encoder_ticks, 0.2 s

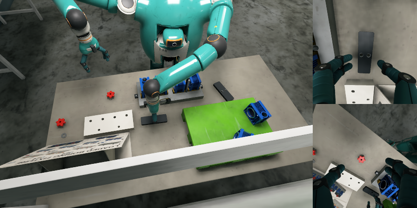R joints 69 113 -48 129 112 -85 -102, 308 -379 222, 0 0 -100, -77 64 0, 95, tips 0 -57 145, 12 56 147, -12 56 147. L joints 107 13 -94 57 -75 74 73, 512 -86 70, 0 0 -100, 98 18 0, 58, tips 0 38 145, 12 -37 146, -12 -37 146. Torso joints 471. Base. Camera 882 -48 822, -50 -3 -87, -4 100 -1
2831,3337,1500,3517,3321,1079,889,95,0,-57,145,12,56,147,-12,56,147,3265,2197,977,2695,1196,2895,2879,58,0,38,145,12,-37,146,-12,-37,146,471,0,0,2048

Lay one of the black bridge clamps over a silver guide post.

2831,3337,1500,3517,3321,1079,889,96,0,-57,145,12,57,147,-12,57,147,3239,2178,967,2666,1184,2877,2866,59,0,39,146,12,-38,146,-12,-38,146,471,0,0,2048
